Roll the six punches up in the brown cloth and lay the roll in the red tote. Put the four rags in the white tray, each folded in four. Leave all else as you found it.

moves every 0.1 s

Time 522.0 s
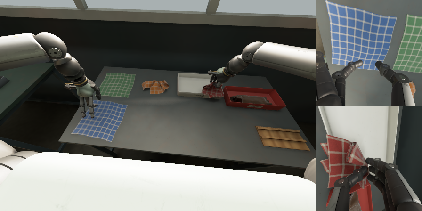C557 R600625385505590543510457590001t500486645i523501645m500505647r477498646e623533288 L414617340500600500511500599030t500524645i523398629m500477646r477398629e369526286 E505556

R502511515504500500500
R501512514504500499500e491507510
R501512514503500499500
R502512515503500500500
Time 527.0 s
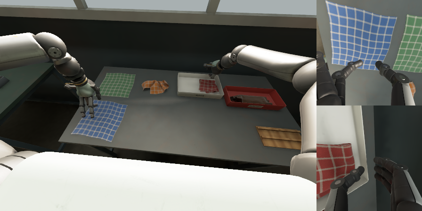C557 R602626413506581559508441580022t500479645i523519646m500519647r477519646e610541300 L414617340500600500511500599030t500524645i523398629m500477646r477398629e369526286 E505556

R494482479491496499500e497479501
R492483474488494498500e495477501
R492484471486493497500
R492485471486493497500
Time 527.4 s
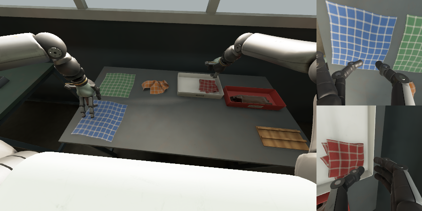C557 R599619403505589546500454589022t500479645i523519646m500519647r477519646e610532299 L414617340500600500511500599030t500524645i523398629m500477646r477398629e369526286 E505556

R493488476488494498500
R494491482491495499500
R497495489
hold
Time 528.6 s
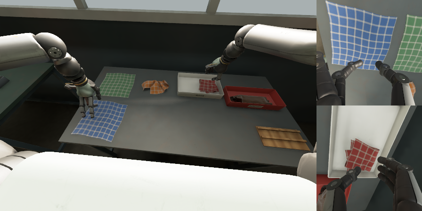C557 R594617393501595533470469590043t500469645i523530647m500530647r477530647e609527299 L414617340500600500511500599030t500524645i523398629m500477646r477398629e369526286 E505556

R496503494498487497500t500487500i500512500m500512500r500512500
R496502494499486497500t500487500i500512500m500512500r500512500
R496502494499486497500t500487500i500512500m500512500r500512500e500504501
R496502494499487498500t500487500i500512500m500512500r500512500e499504502
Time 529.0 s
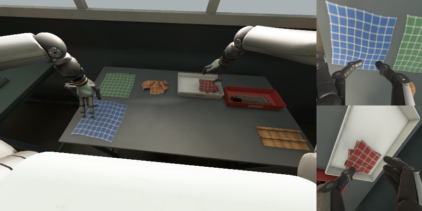C557 R592618391499595530451473583071t500455645i523544647m500544647r477544647e610527298 L414617340500600500511500599030t500524645i523398629m500477646r477398629e369526286 E505556

R496503493498487498500t500487500i500512500m500512500r500512500
R496503494498487497500t500489500i500511500m500511500r500511500
R495504494499487497500i500507500r500507500
R495504494499487497500e500506501
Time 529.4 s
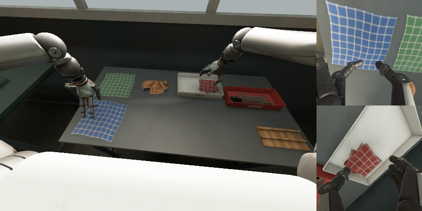C557 R590620389497596528434477572096t500443645i523557647m500557647r477557647e609526299 L414617340500600500511500599030t500524645i523398629m500477646r477398629e369526286 E505556

R496504493499487498500e500507502
R496506493499487498500
R495507494499486498500
R494507494499487498500
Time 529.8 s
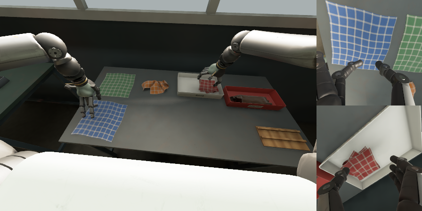C557 R588622387495596526422480559098t500441645i523558647m500558647r477558647e610528299 L414617340500600500511500599030t500524645i523398629m500477646r477398629e369526286 E505556

R494508493499487498500
R494509493500487498500
R495509493500487499500e500509502
R496510493499488499500e500511502
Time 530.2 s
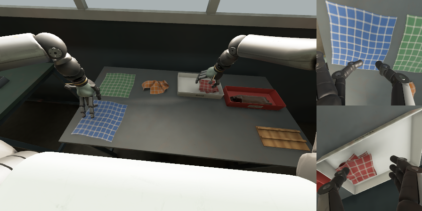C557 R585627384493597523410483541099t500441645i523558647m500558647r477558647e610529299 L414617340500600500511500599030t500524645i523398629m500477646r477398629e369526286 E505556

R495511493499488499500
R494510494500488499500
R494510494500488499500
R495510494500488499500
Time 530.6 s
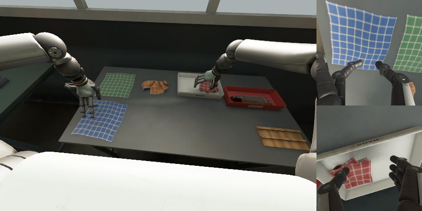C557 R583631382490597521405485526099t500441645i523558647m500558647r477558647e610532299 L414617340500600500511500599030t500524645i523398629m500477646r477398629e369526286 E505556

R495510494500489499500
R496509494499490500500
R498506496499494500500
hold
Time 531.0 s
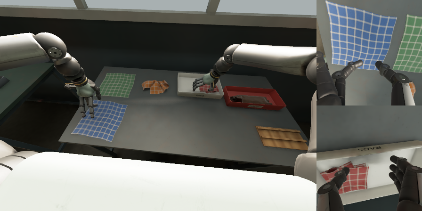C557 R581635380488598518402486511099t500441645i523558647m500558647r477558647e609533300 L414617340500600500511500599030t500524645i523398629m500477646r477398629e369526286 E505556

hold
hold
R500502500
R500506501
R499509501
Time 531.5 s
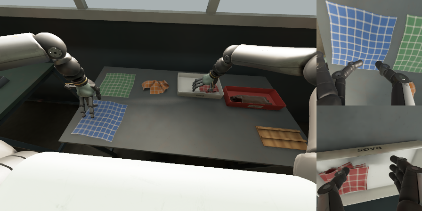C557 R581637380488598518402486511099t500441645i523558647m500558647r477558647e609534301 L414617340500600500511500599030t500524645i523398629m500477646r477398629e369526286 E505556

R500508501
R500507500
R500505499
R500504499
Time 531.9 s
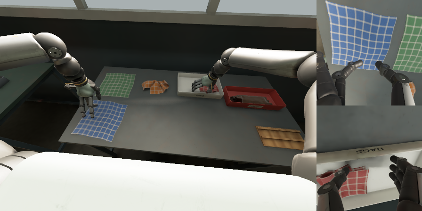C557 R580640381488598518402486511099t500441645i523558647m500558647r477558647e608536302 L414617340500600500511500599030t500524645i523398629m500477646r477398629e369526286 E505556

R500503499
R500503499
R501503499
hold
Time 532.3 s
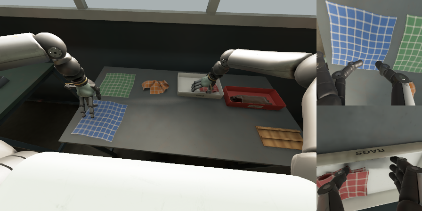C557 R580642381488598518402486511099t500441645i523558647m500558647r477558647e607537302 L414617340500600500511500599030t500524645i523398629m500477646r477398629e369526286 E505556

hold
R500499499
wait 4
R500500499
hold
R500501499
hold
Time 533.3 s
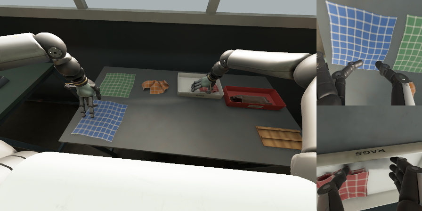C557 R580642381488598518402486511099t500441645i523558647m500558647r477558647e607538302 L414617340500600500511500599030t500524645i523398629m500477646r477398629e369526286 E505556

hold
hold
R498501499
R495500500
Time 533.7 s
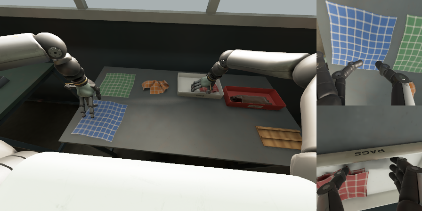C557 R580643381489598518402487511101t500439645i523558647m500558647r477558647e607538303 L414617340500600500511500599030t500524645i523398629m500477646r477398629e369526286 E505556

R493500500
R493500500t500501500
R493500499
R493499499t500502500
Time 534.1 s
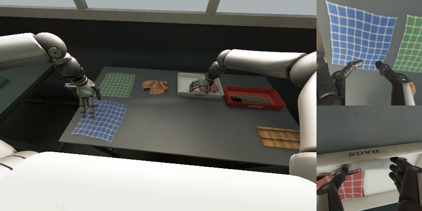C557 R577643382489598518402486511101t500439645i523558647m500558647r477558647e606538303 L414617340500600500511500599030t500524645i523398629m500477646r477398629e369526286 E505556

R493499499
R493500499t500502500
R494500499
R494501500
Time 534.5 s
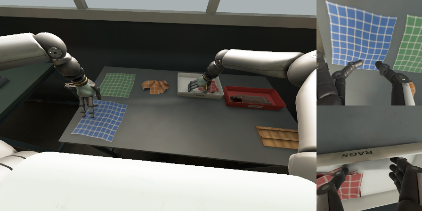C557 R574643382488598518402486511101t500439644i523558647m500558647r477558647e604538304 L414617340500600500511500599030t500524645i523398629m500477646r477398629e369526286 E505556

R494500500
R493500500t500503501
R496500499t500503501
hold
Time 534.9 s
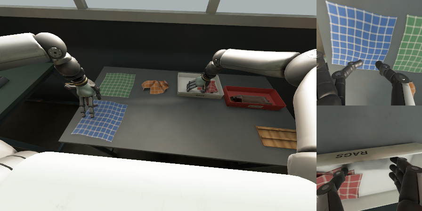C557 R572643382489598518401487511101t500439645i523558647m500558647r477558647e603538305 L414617340500600500511500599030t500524645i523398629m500477646r477398629e369526286 E505556

Rt500504501
Rt500504501
R500498499t500505501
R500491499
R501483499t500503501
R501476499t500499500
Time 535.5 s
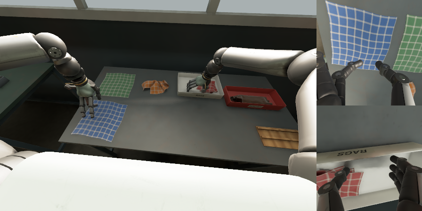C557 R572639382488598518402486511097t500443645i523558647m500558647r477558647e604536304 L414617340500600500511500599030t500524645i523398629m500477646r477398629e369526286 E505556

R500473498501499500500
R497473496500497499500
R494475493499495498500
R489479489499491497500
